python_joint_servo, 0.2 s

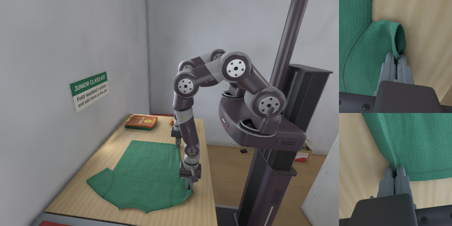R joints -7 51 48 83 13 -1 -96, 361 -151 15, -1 0 -100, 100 0 -1, 6. L joints -4 47 54 94 1 -15 -88, 285 176 15, -1 1 -100, -100 1 1, 6. Torso joints 843. Base. Camera 319 758 647, 10 -91 -40, -99 -12 2
right.servo_j([-0.128, 0.885, 0.833, 1.445, 0.233, -0.017, -1.674])
right.gripper.move(0.006)
left.servo_j([-0.063, 0.826, 0.949, 1.637, 0.020, -0.263, -1.535])
left.gripper.move(0.006)
torso.move(0.843)
base.move(0.000, 0.000, 0.000)

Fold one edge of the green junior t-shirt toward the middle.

right.servo_j([-0.126, 0.924, 0.773, 1.467, 0.240, -0.014, -1.683])
right.gripper.move(0.003)
left.servo_j([-0.062, 0.837, 0.939, 1.621, 0.020, -0.245, -1.536])
left.gripper.move(0.004)
